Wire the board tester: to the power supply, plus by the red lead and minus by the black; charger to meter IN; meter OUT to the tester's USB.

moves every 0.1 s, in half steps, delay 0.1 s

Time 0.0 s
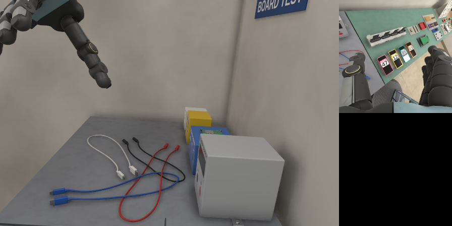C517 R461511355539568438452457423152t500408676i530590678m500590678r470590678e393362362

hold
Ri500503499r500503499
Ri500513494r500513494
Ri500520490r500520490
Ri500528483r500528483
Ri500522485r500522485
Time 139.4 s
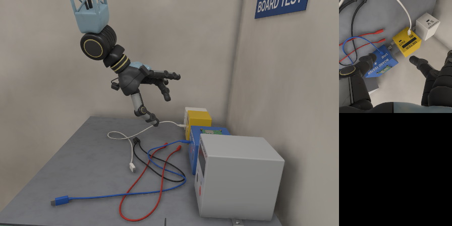C517 R497556457565572524525450583079t500440676i530625657m500543673r470625657e429405389

R492502503481468503500t500509500m500490490
R491504501481468503500t500510496m500490495
R490504503482468502500t500511490m500490498
R490504503482468502500t500512486m500494500
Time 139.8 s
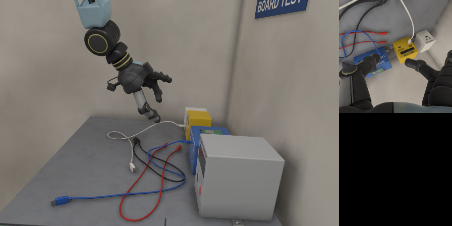C517 R495557458557577528504463593055t500452674i530625657m500530661r470625657e427402391

R490504503482468502500t500511486m500495500e500496494
R491506501484468502500t500510491m500496500e508500480
R491508501484466502500t500508495e510504480
R491508505484466502500t500506499e503502493
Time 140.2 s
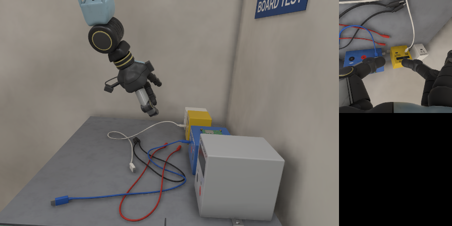C517 R493559459549582531480475595034t500466658i530625657m500523660r470625657e427402389

R491508505486466503500t500506500e501500498
R490508503487466501500t500506501e503502499
R491508501487466501500t500502500m500497499e502502501
R490510503487464501500t500507497i500495504m500489495r500495504
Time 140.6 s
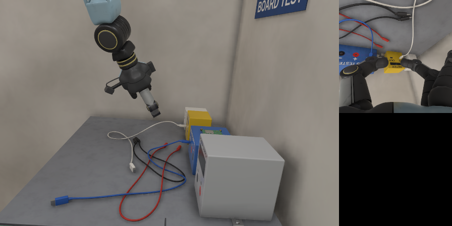C517 R490561460539586533456486589026t500473658i530625657m500522660r470625657e427402388

R490512504489464500500t500502500i500499500m500501500r500501500
R490512503489464500500t500503499i500499500m500498499r500500501
R493514501489466500500t500500501i500503498m500506502r500503498
R492514503489466500500
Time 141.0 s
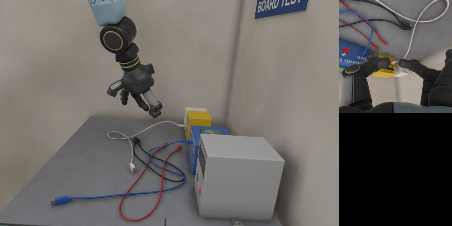C517 R488563460530589535434493574019t500476657i530623658m500518658r470625657e427403392

R490516504491464501500e495508524
R490514504491464501500m500501501e494510526
R490516503491462501500e496512526
R492518503491462501500e498514527
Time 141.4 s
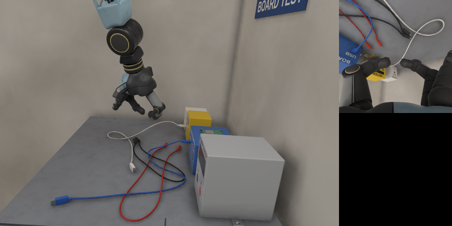C517 R486567461520591535416497554023t500476657i530625657m500522660r470625657e426405397

R492518503493464502500e499516525
R492518503496464500500e500518522
R490520504496464500500e499520523
R490520503496464500500e499520523
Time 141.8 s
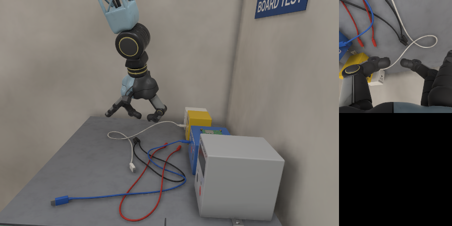C517 R484571462509593535404499529023t500476657i530625657m500522660r470625657e427409402

R490520504496464500500e498522527
R491520505496464500500e502524522
R490522503497464501500e505528519
R490522503497464501500e501528524
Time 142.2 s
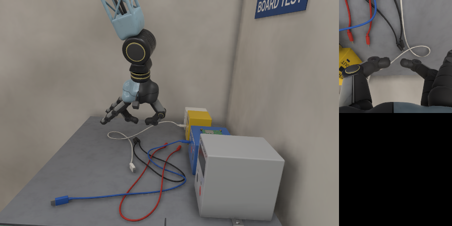C517 R481576463499594533400499501023t500476657i530625657m500522660r470625657e427414406

R490522503499464502500e500530526
R490522504499464502500e500532528
R491522505499464502500e502532522
R490524503501464503500e503534520
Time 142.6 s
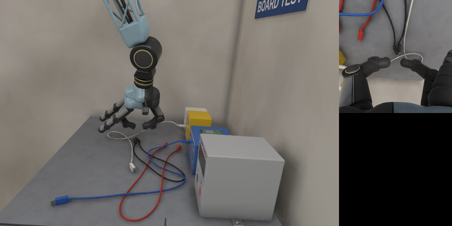C517 R479580464489595531404497474023t500476657i530625657m500521660r470625657e427421412

R492522503501464503500e503534520
R491522505502466501500e505532515
R494512504502480501500
hold
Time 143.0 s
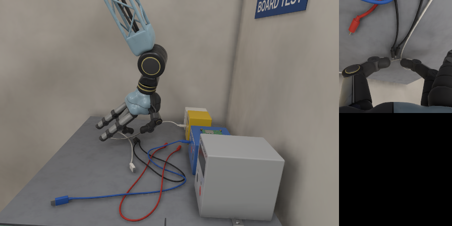C517 R477585465480594528413496450023t500476658i530625657m500521660r470625657e428427415

R501498498500500500500
hold
R503502499
R509504488493504495500
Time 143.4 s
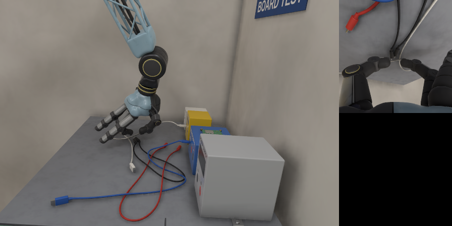C517 R477585464480594528414496449023t500476657i530625657m500521660r470625657e428428415

R516508476485506490500e471498540
R519510473482506486500e461500555
R519510475482508486500e461504555
R520510471482508486500
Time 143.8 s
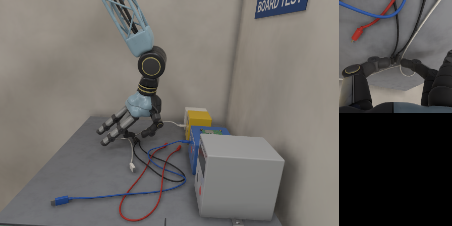C517 R480587459487597519412497453023t500476657i530625657m500521660r470625657e422428424

R519510473483506489500
R511514483488504493500
R502516494
R501512498
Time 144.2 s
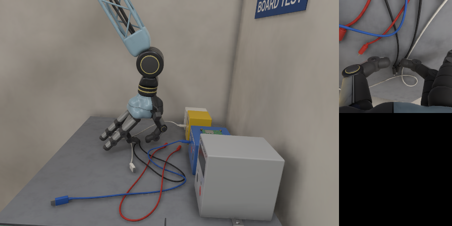C517 R484590454494599509410498457023t500476657i530625657m500521660r470625657e419430430

hold
hold
hold
hold
R500502500
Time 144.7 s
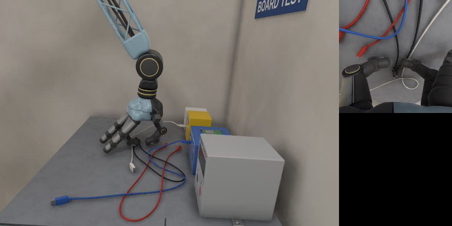C517 R484591454494599509410498457023t500476658i530625657m500521660r470625657e419431430

R500504500
R500506500
R500506500
hold
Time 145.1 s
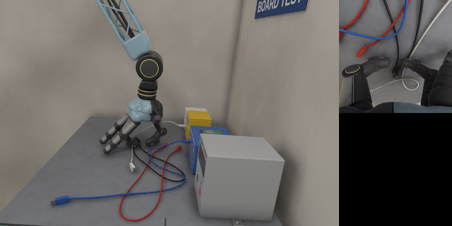C517 R484592454494599509410498457023t500476657i530625657m500521660r470625657e419432430

R500504500
R500506500
hold
R500500500
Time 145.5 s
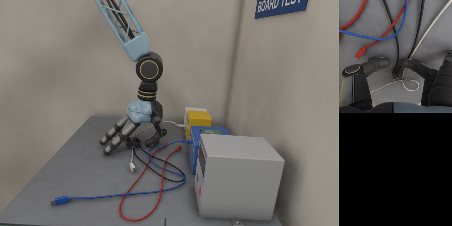C517 R484593455494599509410498457022t500476657i530625657m500521660r470625657e419432430

hold
Rm500501501
hold
hold
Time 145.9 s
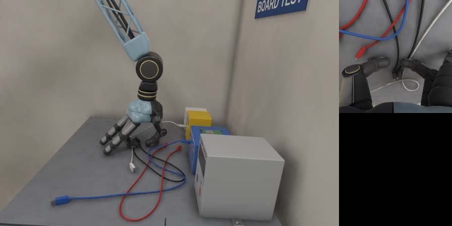C517 R484593455494599509410498457023t500476657i530625657m500522660r470625657e419432430

hold
R505500504501500498500
R511500511
R516500515501500498500
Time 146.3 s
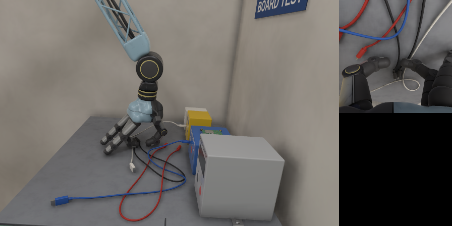C517 R485592456495599509410499457023t500476658i530625657m500522660r470625657e419433431

R519500518
R520500519
R519500518m500499500
R513492511
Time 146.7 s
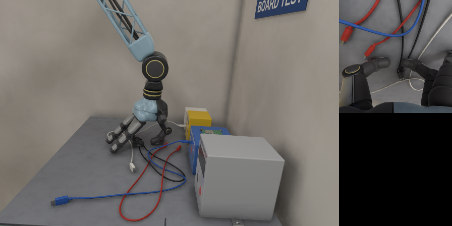C517 R489592459495599509410499457024t500476657i530625657m500523660r470625657e419436432

R504484506502498501500
R495482507505490504500e503490493
R487486510509482510500e507500492
R484490513510476513500
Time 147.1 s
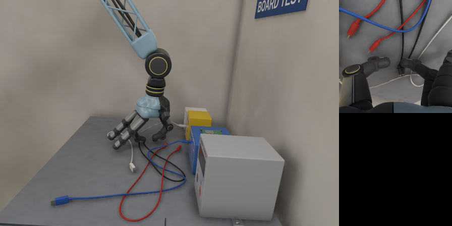C517 R488589461491599512413498451023t500476658i530625657m500522660r470625657e419435431

R485490516510474513500
R485488516512476513500
R486490514511476515500
R483490515511476515500
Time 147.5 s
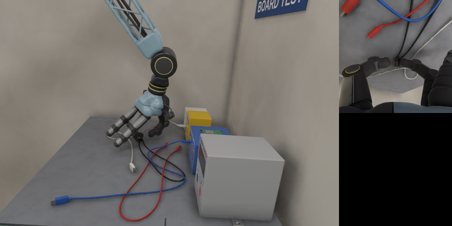C517 R485587465478596517424494435023t500476658i530625657m500522660r470625657e424437427

R484490513510478513500
R490494509506486507500
R497498501503494503500
R500500500
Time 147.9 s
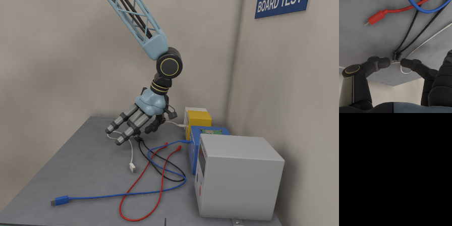C517 R482586467471594518433494426023t500476658i530625657m500522660r470625657e426439424

hold
R500500500500502500500t500501501m500498500
R497504503497508503500t500505501m500495500
R496510505493514508500t500505500m500495500
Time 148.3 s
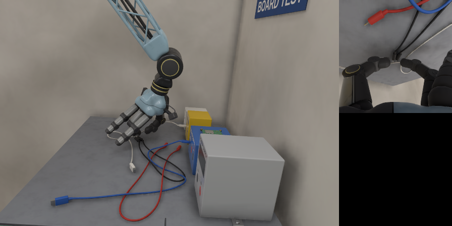C517 R482586467470594519431493428020t500477658i530625657m500520660r470625657e426439425

R496512505490516509500t500505500m500495500
R497512503493514508500t500504500m500496500
R497508501497508503500
R500506500t500501498m500496498r500499500
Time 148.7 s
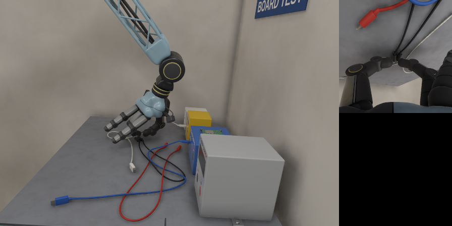C517 R482588468467593517425485436010t500482658i530625657m500515660r470625657e426444427

Rt500506495i500497502m500487493r500497503
Rt500502500i500500499m500499500r500500499
Rt500503499i500499500m500496498r500498502
Rt500499502i500503498m500506503r500501499
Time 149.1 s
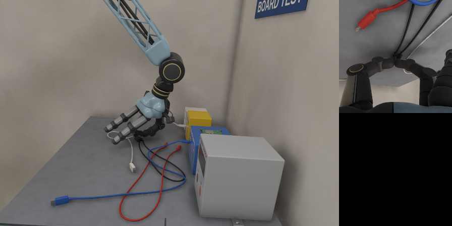C517 R482589468467593517425485436001t500485657i530623658m500509658r470622660e426444427

Rr500505496
Rr500505496
Rr500502498
R498502499m500501501
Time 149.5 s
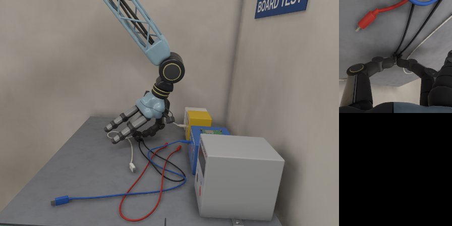C517 R482589468467593517425485436005t500484658i530625657m500513659r470625657e426444427

R498504499
R500506500r500502498
hold
R500504500
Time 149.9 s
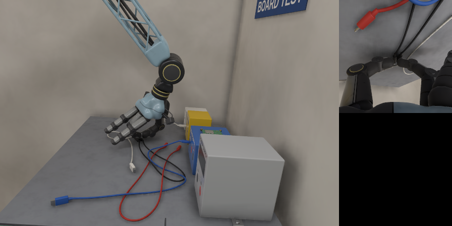C517 R482590468467593517425485436006t500484658i530625657m500513660r470623659e426445427

R500504500
R500506500
R500506500
hold
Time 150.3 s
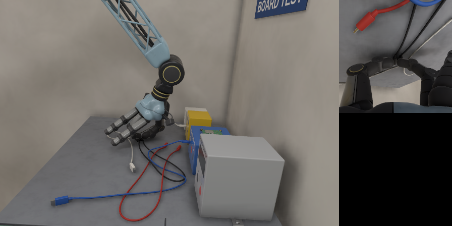C517 R482591468467593517425485436006t500484658i530625657m500513659r470623659e426446427

R500498500
Rm500501501
hold
hold
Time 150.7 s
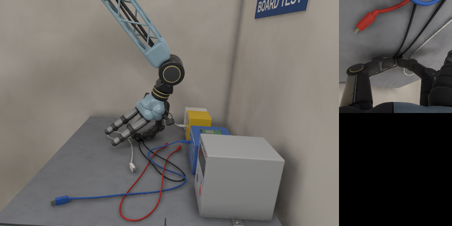C517 R482590468467593517425485436006t500484658i530625657m500513660r470623659e426446427

hold
hold
R500500500499500502500
R500502500
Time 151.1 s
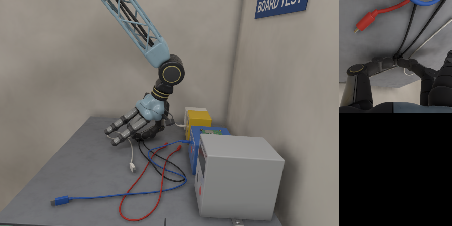C517 R482590468467593517425485436006t500484658i530625657m500513660r470623659e426446427

R500502500499502502500
R502502501
R504502501
R503502503
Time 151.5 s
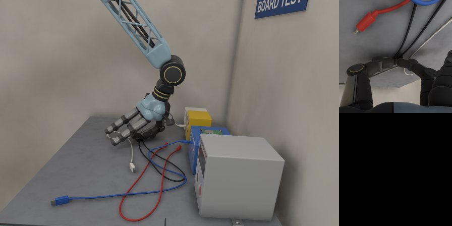C517 R482591468466593517425484436006t500484658i530625657m500513660r470623659e426447427

R505502504
R508500507501500498500m500501501
R510502508504500495500
R507502509507500494500
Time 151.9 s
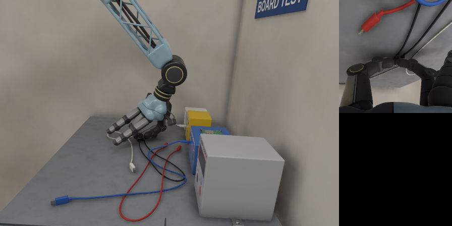C517 R484591470468593518424486436007t500484658i530625657m500514660r470623659e426448427

R508500507507500494500
R510498508507500492500
R508500507
hold
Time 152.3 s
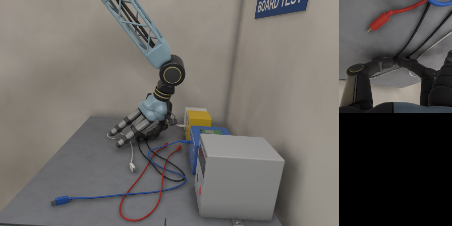C517 R485591471472594522424492436007t500484658i530625657m500514661r470623659e427446426

R500502500
hold
hold
hold
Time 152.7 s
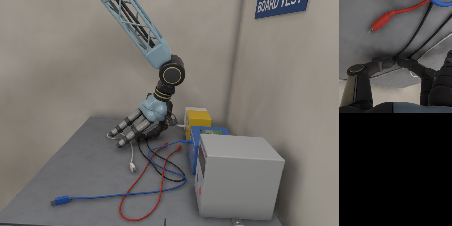C517 R485591471472594522424492436007t500484658i530625657m500514661r470623659e427446426

hold
R500502500501508498500
R500504500501516496500
R500504500501514498500
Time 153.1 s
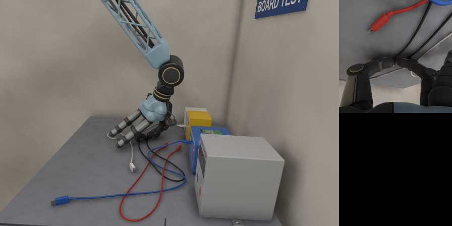C517 R486592471475594524420493440007t500484658i530625657m500514661r470623659e426445426

hold
hold
hold
Rm500500499
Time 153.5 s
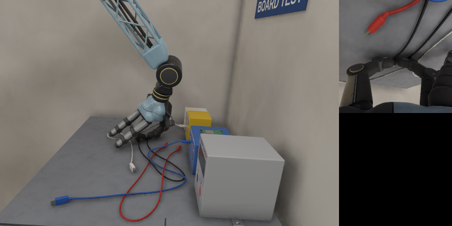C517 R486592471475594524419493442007t500484658i530625657m500514660r470623659e426445426

hold
hold
hold
hold
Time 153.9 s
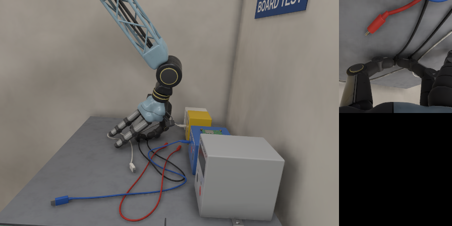C517 R486592471475594524419493442006t500484658i530625657m500514659r470623659e426445426

Rt500503500m500498501r500502498
Rt500505500m500496501
hold
Rt500500499m500499499
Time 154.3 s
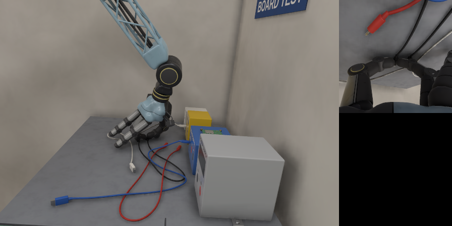C517 R486592471475594524419493442004t500486658i530625657m500513661r470622660e426445426

Rt500501498i500497503m500495497r500500499
Rt500502498i500492507m500494496r500495504
Rt500503498r500492506
Rt500504498i500492507r500493505
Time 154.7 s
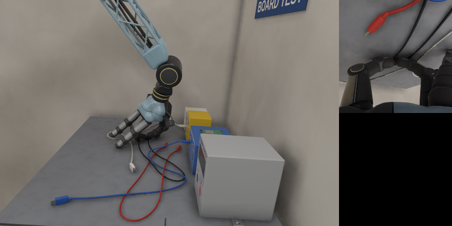C517 R486592471475594524419493442004t500485658i530619662m500512660r470614666e426445426

Ri500491506r500496503
R500500500i500490507r500499500
R500500500
hold
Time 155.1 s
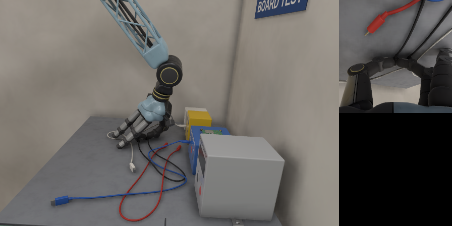C517 R486591471474594523419492442004t500485658i530613667m500512660r470605672e426445426

hold
Rt500505497m500493496
Rt500509495i500499501m500487493r500508495
R499500502t500512493i500498501m500482489r500507495
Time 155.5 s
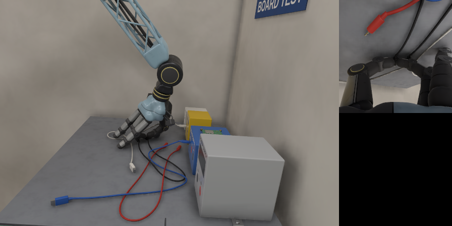C517 R486591471474594523419491442004t500485658i530612667m500512660r470604673e426445426

R499496502i500497502r500505497
R499486502t500512492
R499474502i500498502m500481489r500497502
R499460502r500499501
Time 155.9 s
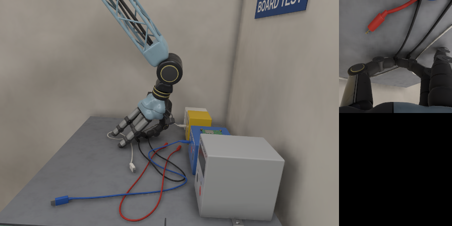C517 R485589471475594524419493442003t500486658i530606671m500512660r470609670e425442426

R500452500t500509494i500501499m500486492r500499501
R500468500t500506496m500491495
R500488500i500498501
Ri500496502
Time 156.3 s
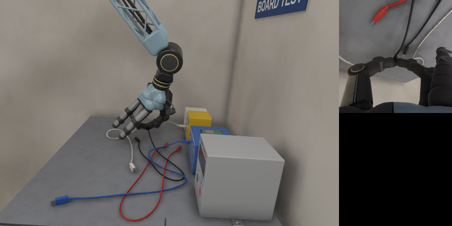C517 R486582471475594524419493442003t500486658i530607671m500512660r470607671e424437426

R500500500
R501498496500502500500i500496502
R506492479503514503500i500496502
R511484461504528506500
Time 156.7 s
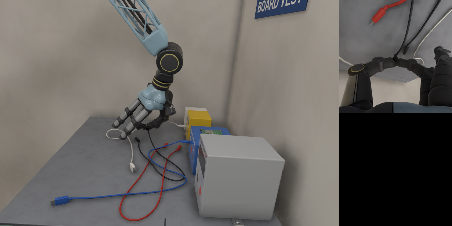C517 R486582470475593526416493446003t500486658i530602673m500512660r470607671e425435425

R515478450506534507500t500507496i500496502m500490495
R516478450506536507500t500508495m500488493e522464451
R514482454506534507500t500509494i500497501m500487492
R515482452506534507500t500510494m500485491
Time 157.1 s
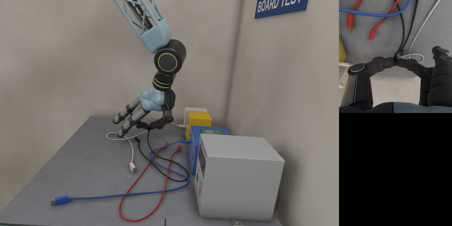C517 R489577460479591536405491469003t500486658i530598675m500512660r470607671e428428415

R513482451505534509500t500511493i500498501m500483490
R515484452505536509500t500512492i500498501m500481488
R514486454505534509500
R515486452505534509500
